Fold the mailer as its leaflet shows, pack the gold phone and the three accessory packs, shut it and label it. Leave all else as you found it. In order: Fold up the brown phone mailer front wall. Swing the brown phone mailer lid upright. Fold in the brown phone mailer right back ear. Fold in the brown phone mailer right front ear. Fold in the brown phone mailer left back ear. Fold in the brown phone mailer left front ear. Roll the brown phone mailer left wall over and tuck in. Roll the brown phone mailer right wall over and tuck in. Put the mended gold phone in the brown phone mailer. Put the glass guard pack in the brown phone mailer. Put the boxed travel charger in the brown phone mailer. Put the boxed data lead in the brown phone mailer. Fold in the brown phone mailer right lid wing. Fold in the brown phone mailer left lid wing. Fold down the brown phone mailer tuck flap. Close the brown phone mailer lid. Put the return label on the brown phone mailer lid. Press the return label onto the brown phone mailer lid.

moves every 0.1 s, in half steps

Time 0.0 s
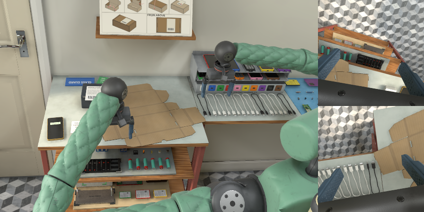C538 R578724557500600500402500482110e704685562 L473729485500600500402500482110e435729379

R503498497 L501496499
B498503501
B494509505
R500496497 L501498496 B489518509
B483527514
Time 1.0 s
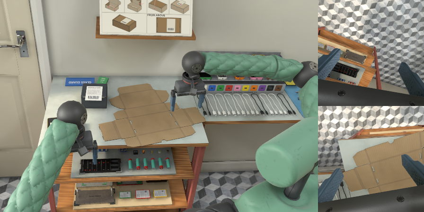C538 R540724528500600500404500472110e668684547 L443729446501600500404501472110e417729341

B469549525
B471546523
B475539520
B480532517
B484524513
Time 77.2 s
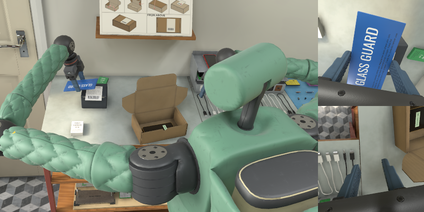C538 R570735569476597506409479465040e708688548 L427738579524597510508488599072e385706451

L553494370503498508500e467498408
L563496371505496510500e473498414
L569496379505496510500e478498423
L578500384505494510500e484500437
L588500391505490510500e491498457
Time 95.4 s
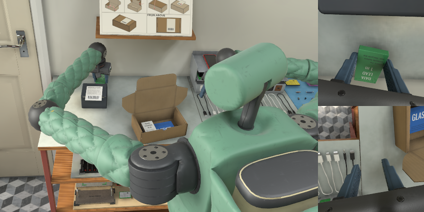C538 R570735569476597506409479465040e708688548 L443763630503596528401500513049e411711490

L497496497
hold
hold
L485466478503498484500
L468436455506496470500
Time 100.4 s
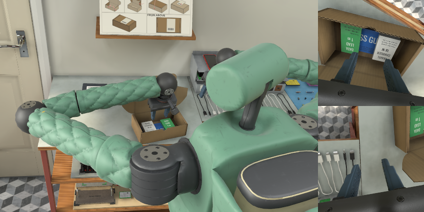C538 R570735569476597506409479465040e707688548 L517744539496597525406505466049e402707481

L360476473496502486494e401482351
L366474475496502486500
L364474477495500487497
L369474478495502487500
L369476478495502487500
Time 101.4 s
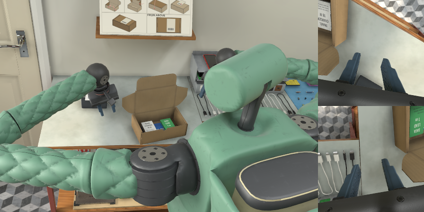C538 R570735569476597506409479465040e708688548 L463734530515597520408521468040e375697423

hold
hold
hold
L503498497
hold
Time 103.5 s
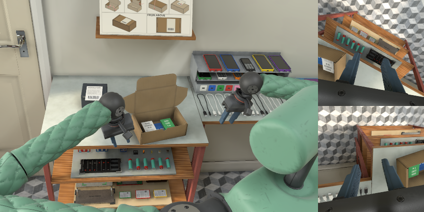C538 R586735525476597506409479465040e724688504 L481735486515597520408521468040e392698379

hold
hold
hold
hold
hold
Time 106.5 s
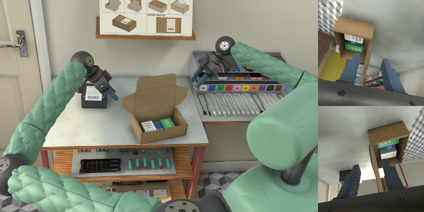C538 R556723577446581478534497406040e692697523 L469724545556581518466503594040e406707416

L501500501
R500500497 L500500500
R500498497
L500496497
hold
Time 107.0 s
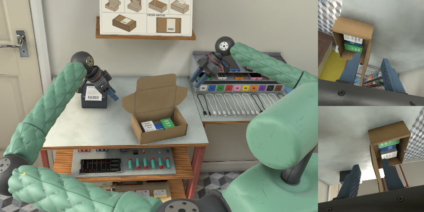C538 R555724577446581478534497406040e692697523 L469724546556581518466503594040e406707416

hold
R487518491 L517518502
R475538483500502500500 L531538507
R468550479500504500500 L540550509e518522525
R471544482 L536544508e517518523
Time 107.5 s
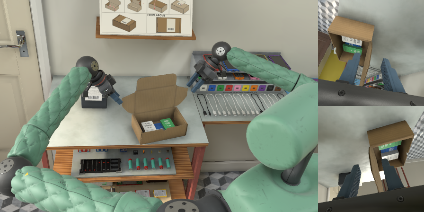C538 R551731575445581478533497406040e690701523 L475731547556581518466503594040e408710418

R481526485 L523524502e514516518
R493506493500500500480 L510508498499500501480
R500496497
hold
hold
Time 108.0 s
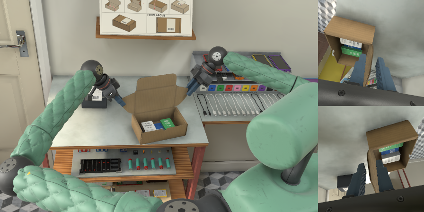C538 R548735573445581478532497405020e689702523 L477735548556581517466504594020e408711419

R501498499500500500480 L500498497501500499480
hold
R500496497
hold
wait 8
R501494496
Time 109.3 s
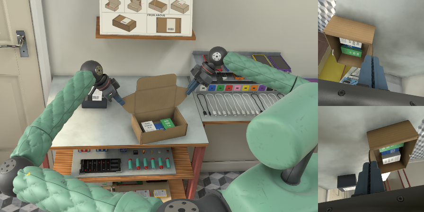C538 R548735573445581479532497405002e689702523 L477735548556581518466503594002e408711418

hold
hold
hold
R502496489500520500500 L505496488500480503500
R503496479501540501500e529494489 L509496481500460503500
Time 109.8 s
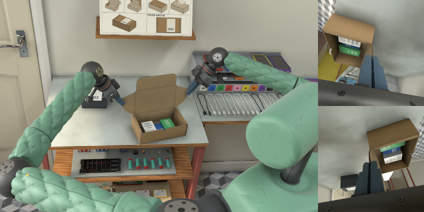C538 R549735572444581484524497403002e691702523 L478735547554581523457503590002e407711417

R504494471503548500500 L514496475502452504500
R501494472503548500500 L516496477503450503500
R499496475504548501500 L517498478503452503500
R497500473503550503500 L517500481504450501500
R497500473503548503500 L520500483504452501500
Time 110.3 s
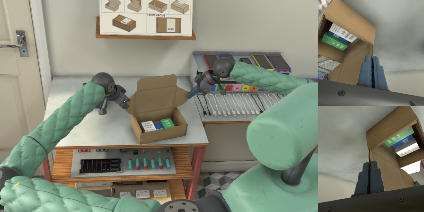C538 R549734565442581513479501402002e701699519 L482735541537581546422499563002e402710406

R494500473506548503500 L522500482507452501500e500500497
R493500472507548504500 L523500483509454502500
R491502471507546507500 L523500483510454501500
R490504472507548507500e475520510 L526502486510452501500
R487504475507546507500e465520514 L525504487510454501500
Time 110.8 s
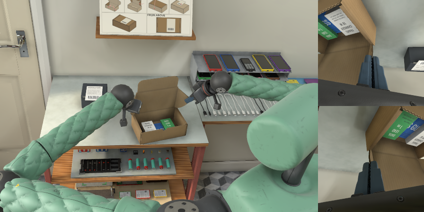C538 R547735559451576542440505420002e700700519 L487735538512577563403495524002e402711405

R486504477509546508500 L525504490513452498500
R485506475509546511500 L525506490514452499500
R485506475511546512500 L526506492515454498500
R485506478511546512500 L526506492515454498500
R483506480512544514500e436540517 L525508496517454496500e538542548
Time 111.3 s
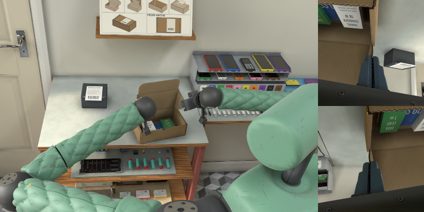C538 R544737554466568565413503452002e689708522 L494737536484568572402497481002e408721413

R485508481513542515500e437542513 L525510496518458498500
R491516481522530517500e459546503 L521516492527470503500
R498524482531516517500e483550492 L513524485536482508500
R503526481538506515500e502550486 L508528483540494512500
R505526483540502515500e506550481 L505528486540498515500
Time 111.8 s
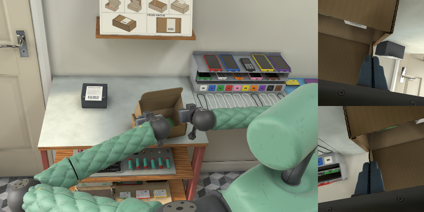C538 R542742550472547583405498469002e682718522 L497742534468547582407502463002e414732415

R505530486542500516500e508552480 L504532487540500515500
R504530490539500514500e505546483 L504530490538500515500
R503520494524500509500e499532489 L501520493523500510500
hold
hold
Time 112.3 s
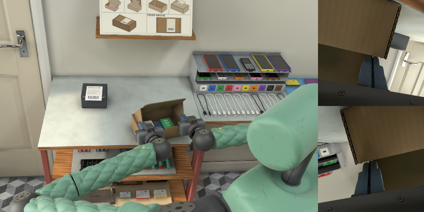C538 R543748548468521592405498468002e684727519 L498748532465522591407502464002e415740409

hold
L501498499
hold
R501498499 L503498497
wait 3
R499498501500500500514
R497498503
R497498503 L501496496500500500500
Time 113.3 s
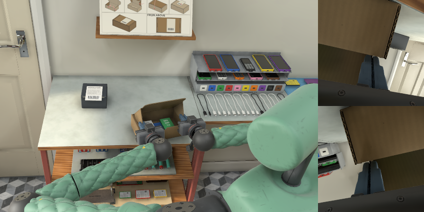C538 R543748548468521592405498468009e684727519 L498748532464522591407502463002e415740409

R501496496
R511490467 L501496499
R523478442497498497505e510498495
R532458450484490488500e534458501
R535438473468478476506e555416504
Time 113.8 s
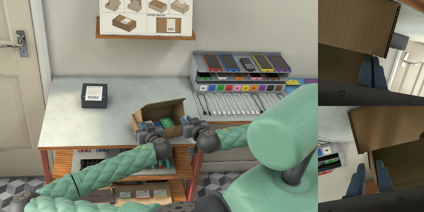C538 R546744540466527590406499465021e687724518 L498748532465522591407502463002e415740409

R538428494460472469500
R536430503457470467506e559420494 L501498499
R530430508457470467500e548426495
R527428509459468465505e533420500
R516432509463464464500
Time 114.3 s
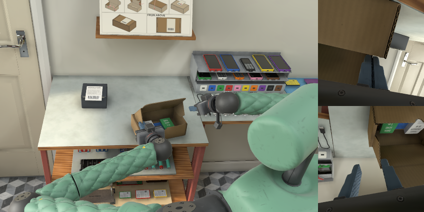C538 R555727541460566563420508440038e701701518 L498748532464522591407502463002e415740409

R503440508466460461505
R488448511472456459500
R475454513480452460505
R464464510484450461500
R455468511484448461507
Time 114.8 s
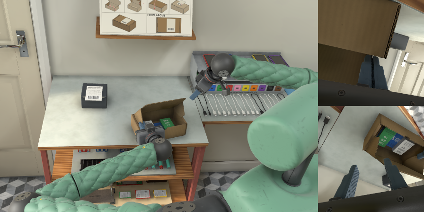C538 R551714545470590531455515412048e692685524 L498748532464522591407502463002e415740409

R449476508484448464500
R441482503481448467508e391472536 Le500502500
R433494496477448471500e384482533 Le500502500
R423500490472448474509e371492529 Le500502500
R419508486468450476500
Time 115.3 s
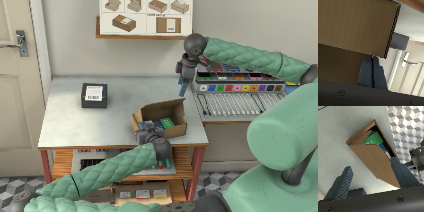C538 R535711545489599501504502400072e665678533 L498748532465522591407502463002e415740409

R417510484468452476503
R430526485474458481500
R450546487481470488507
R480558487490484493500
R499558483e484532499
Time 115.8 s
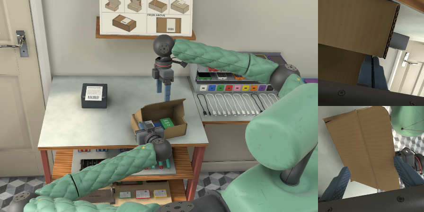C538 R519720542507597479533478408083e640683535 L498748532465522591407502464002e415740409

R509550484500500500500
R508548485500500500496
R507544490
R504538493
R503530497510502504491
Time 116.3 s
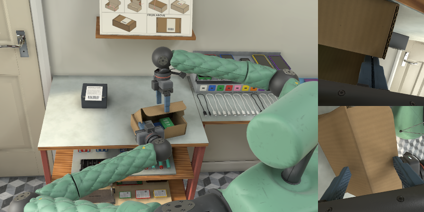C538 R520732539509597477534476409079e641689535 L498748532464521591407501463002e415739409

R504526498520502508485
R504522501527502511500
R503520503530502511492
R502518504532500513500
R502516504530500511492e517502499
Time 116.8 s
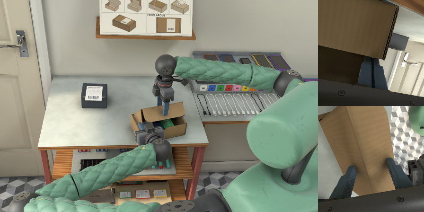C538 R520736540500600500535499406058e646688535 L498749531464522591407502463002e415740409

R503514506530500511500e517500499
R503514506530502511490e514502499
R502512507530502511500e514504499
R500512506529500513500
R502508504519500509500
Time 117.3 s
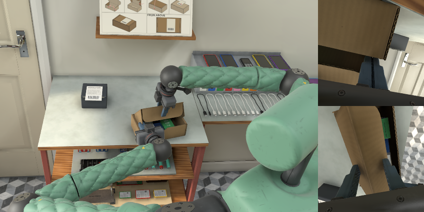C538 R519737542490596527533529410043e651687535 L498748531465522591407502464002e415740409

R503506503
hold
hold
L500494500503500500510
L497494503
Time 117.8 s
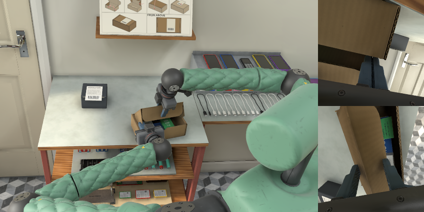C538 R519738542488595530533532411044e651687534 L498748532465523591407502464002e415740409

hold
R504504498503500500500 L503494494501498501500
R505514494517500505500 L515492468
R508524488530502511500 L521484444500500503500e495502487
R511532485538502515500 L508480432499506516500e480482471
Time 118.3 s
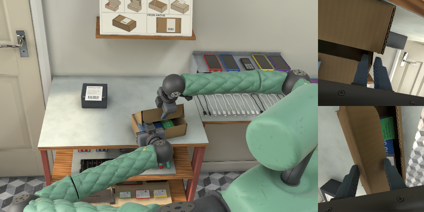C538 R519740541486590540531543415045e653688534 L499747526465522591407501463012e414741407

R506534487538500515496 L487474437497510533504e464462459
R506528487 L460484461495514547500e454446450
R507520490501500501510 L441488490493516556508e451434450
R505508491481500494504 L426498519492518560500e457430455
R505500494467500489503 L421504545490518559503e466436466
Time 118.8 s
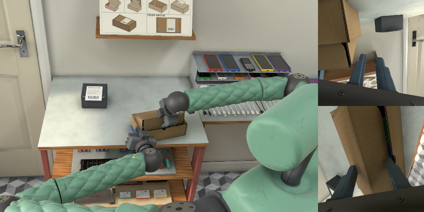C538 R520747538482584551529554421055e654691534 L489743520469513594411462476020e403726395

R505494494460500488500 L415508566490516559500e475442483
R507494493460502488490 L419508578491514557504e484450499
R508496491458502486505 L416508583492514560500e489456506
R508500488460500485510 L418506582492516560503e492456512
R508504485460500485500 L420504579492516560500e495460517
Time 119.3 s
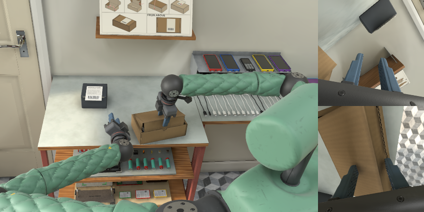C538 R521746536494598518534519408059e651691534 L466746540478506597441420491030e398713393

R508508485461500486500 L424502575493516558500e498466520
R507516490471500490500 L427504574491516557500e501470525
R505522494481500494500 L427508574490516559500e504470534
R504522496491502498500 L436510571491516554500e509478541
R503520497 L444510562492516544500e510484539
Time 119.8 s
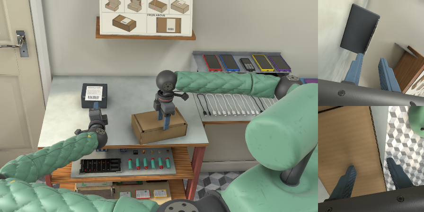C538 R522751534502600495535495406059e648695534 L446749559490504599488401503030e398704398

R504512498 L465504539494510527500
R504502498 L488498513
R506478503500506500500
R510458509499516501496
R515460522499534504500
